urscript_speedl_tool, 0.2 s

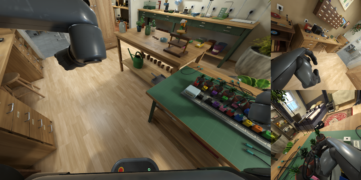R 665 430 267, 38 49 78, 80 25 -54, 0, tips 15 36 107, 25 57 110, 6 45 63, -14 43 56. L -254 183 371, -21 40 89, 90 -27 33, 5, tips 17 -31 108, 25 -61 109, 6 -44 75, -13 -40 66. Base. Head -1 47. Camera 527, 0 74 68, 100 0 0

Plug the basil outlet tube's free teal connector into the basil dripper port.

speedl(in_tool([-0.009, 0.002, 0.032, 0.16, 0.18, 0.03]), a=5) # right
rq_move(255) # right
set_thumb([0.000, 0.000, 0.000]) # right
set_index([0.000, 0.000, 0.000]) # right
set_middle([0.000, 0.000, 0.000]) # right
set_ring([0.000, 0.000, 0.000]) # right
speedl(in_tool([0.000, 0.000, 0.000, 0.00, 0.00, 0.00]), a=5) # left
rq_move(243) # left
set_thumb([0.000, 0.000, 0.000]) # left
set_index([0.000, 0.000, 0.000]) # left
set_middle([0.000, 0.000, 0.000]) # left
set_ring([0.000, 0.000, 0.000]) # left
set_base([0.000, 0.000, 0.00])
set_head([0.00, 0.00])
